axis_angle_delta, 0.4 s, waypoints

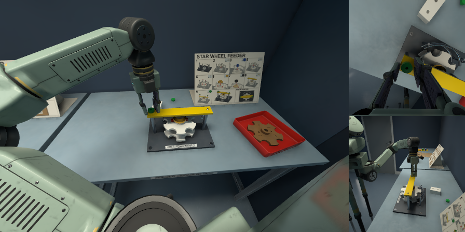R 596 -103 164, 0 -1 -100, 7 -100 1, 35. Base. Head -25 43. Camera 231 -35 462, 66 -31 -69, -43 -90 0

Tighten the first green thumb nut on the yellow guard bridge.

position: 0.0 0.0 0.0; rotation: 0.01 0.01 1.00 50.7
